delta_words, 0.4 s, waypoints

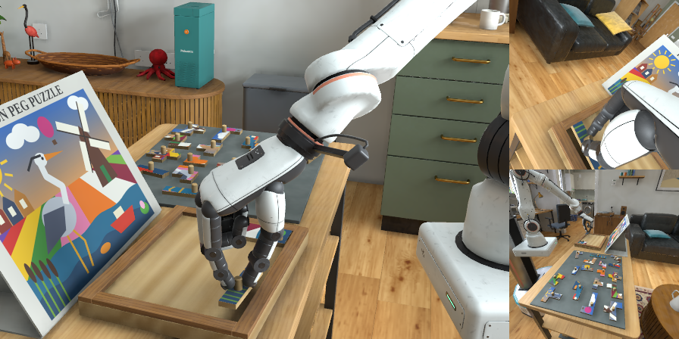R -8 460 772, -1 100 1, -98 0 -19, 0, tips 23 52 177, 23 81 178, 9 62 96, -14 59 85, -30 58 77. Base. Camera 1301, 1 37 93, 100 -3 0

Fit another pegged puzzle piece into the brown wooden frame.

R left 1 down 13 tipaway 0t501505499i501496499m500500500r500500500l500500500
